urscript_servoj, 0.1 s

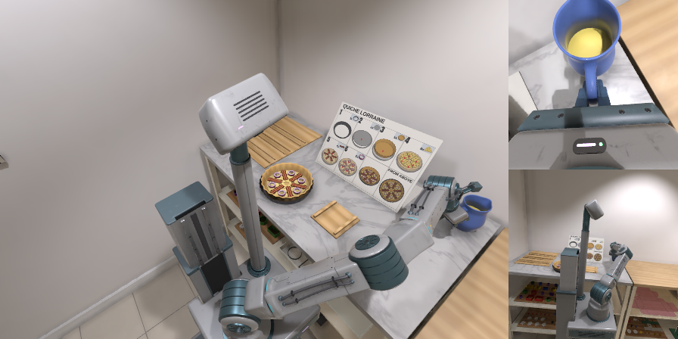R joints -48 57 58 63 -67 56 41, 284 724 50, 23 48 -85, 90 -43 1, 13. Torso joints 376. Base. Camera 358 -87 820, -64 40 -65, 60 79 -10
servoj([-0.8438, 0.9909, 1.0060, 1.1040, -1.1656, 0.9727, 0.7213])
rq_move(226)
set_torso([0.376])
set_base([0.000, 0.000, 0.0000])

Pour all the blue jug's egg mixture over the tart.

servoj([-0.8344, 0.9856, 1.0652, 1.0775, -1.1761, 1.0296, 0.6978])
rq_move(254)
set_base([0.000, 0.000, 0.0004])
